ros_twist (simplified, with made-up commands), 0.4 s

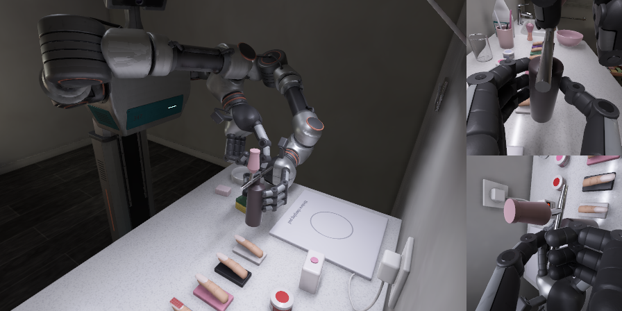R 639 -163 1080, 68 -35 -65, -73 -19 -66, 0, tips 0 -1 145, 23 11 108, 0 12 108, -23 11 108. L 641 -168 1002, 0 -99 -16, -100 0 1, 34, tips 0 27 144, 23 -24 147, 0 -25 147, -23 -25 147. Camera 895 -662 1377, -49 75 -44, 83 56 3

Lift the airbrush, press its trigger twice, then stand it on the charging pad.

right_twist: {linear: {x: -0.001, y: 0.000, z: -0.009}, angular: {x: 0.00, y: 0.00, z: 0.00}}
right_gripper: {position: 0.000}
right_thumb: {thumb_x: 0.000, thumb_y: 0.006, thumb_z: 0.000}
right_index: {index_x: 0.000, index_y: 0.000, index_z: 0.000}
right_middle: {middle_x: 0.000, middle_y: 0.000, middle_z: 0.000}
right_ring: {ring_x: 0.000, ring_y: 0.000, ring_z: 0.000}
left_twist: {linear: {x: 0.000, y: 0.000, z: 0.000}, angular: {x: 0.00, y: 0.00, z: 0.00}}
left_gripper: {position: 0.019}
left_thumb: {thumb_x: 0.000, thumb_y: 0.000, thumb_z: 0.000}
left_index: {index_x: 0.000, index_y: 0.003, index_z: -0.001}
left_middle: {middle_x: 0.000, middle_y: 0.003, middle_z: -0.001}
left_ring: {ring_x: 0.000, ring_y: 0.003, ring_z: -0.001}
